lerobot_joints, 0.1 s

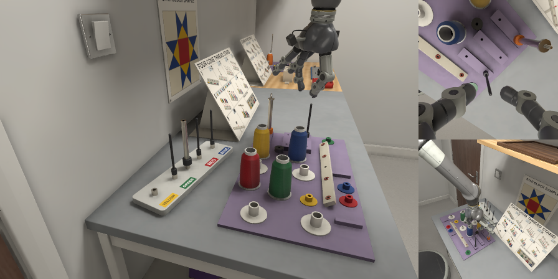R joints 29 26 -5 110 -10 45 2, 507 -295 201, 7 -7 -99, 66 -74 10, 32, tips 0 -29 175, 30 124 157, 0 26 178, -30 124 157. Torso joints 833. Base. Camera 511 503 404, 33 -83 -44, -94 -35 -4
{"j1.pos": 28.8, "j2.pos": 26.0, "j3.pos": -4.8, "j4.pos": 109.6, "j5.pos": -10.3, "j6.pos": 45.1, "j7.pos": 2.5, "grip.pos": 21, "thumb_x.pos": 0.0, "thumb_y.pos": -28.5, "thumb_z.pos": 175.3, "index_x.pos": 30.3, "index_y.pos": 124.3, "index_z.pos": 157.1, "middle_x.pos": 0.0, "middle_y.pos": 26.4, "middle_z.pos": 178.1, "ring_x.pos": -30.3, "ring_y.pos": 124.4, "ring_z.pos": 157.1, "t1.pos": 832.6, "forward.pos": 0.0, "left.pos": 0.0, "turn_left.pos": 0.0}

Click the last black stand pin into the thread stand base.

{"j1.pos": 30.5, "j2.pos": 27.7, "j3.pos": -6.4, "j4.pos": 109.5, "j5.pos": -9.4, "j6.pos": 43.4, "j7.pos": 3.6, "grip.pos": 21, "thumb_x.pos": 0.0, "thumb_y.pos": -28.2, "thumb_z.pos": 175.0, "index_x.pos": 30.3, "index_y.pos": 124.5, "index_z.pos": 157.5, "middle_x.pos": 0.0, "middle_y.pos": 26.5, "middle_z.pos": 178.0, "ring_x.pos": -30.3, "ring_y.pos": 124.2, "ring_z.pos": 157.1, "t1.pos": 832.5, "forward.pos": 0.0, "left.pos": 0.0, "turn_left.pos": 0.0}
